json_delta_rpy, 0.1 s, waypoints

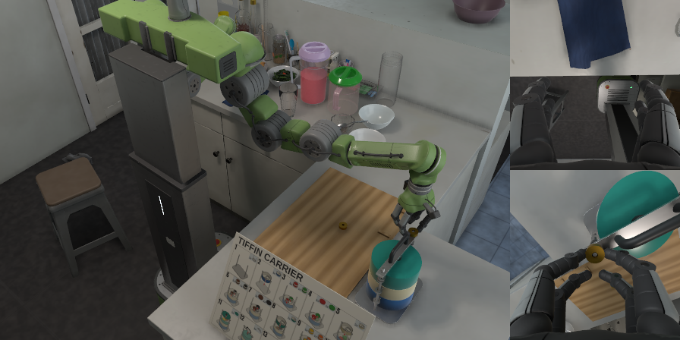R 138 -764 203, 0 0 -100, -89 46 0, 23, tips 18 -19 147, 18 20 147, -18 13 145, -18 -13 145. L 459 263 151, 0 0 -100, 0 -100 0, 126, tips 18 74 147, 18 -74 147, -18 -74 147, -18 74 147. Base. Camera -818 -1088 1253, 54 52 -66, 66 -75 -5

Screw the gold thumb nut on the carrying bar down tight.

{"right": {"position": {"x": 7.9, "y": -8.4, "z": -0.2}, "rotation": {"roll": 0.1, "pitch": 0.1, "yaw": -35.5}, "grip": 0.06, "thumb": {"thumb_x": 0.0, "thumb_y": 12.4, "thumb_z": -4.5}, "index": {"index_x": 0.0, "index_y": -17.4, "index_z": -6.7}, "middle": {"middle_x": 0.0, "middle_y": -11.4, "middle_z": -4.5}, "ring": {"ring_x": 0.0, "ring_y": 11.2, "ring_z": -4.6}}, "left": {"position": {"x": -0.4, "y": 0.7, "z": 0.0}, "rotation": {"roll": -0.1, "pitch": -0.1, "yaw": 0.0}}, "base": {"forward": 0.0, "left": -0.3, "turn_left": 0.0}}
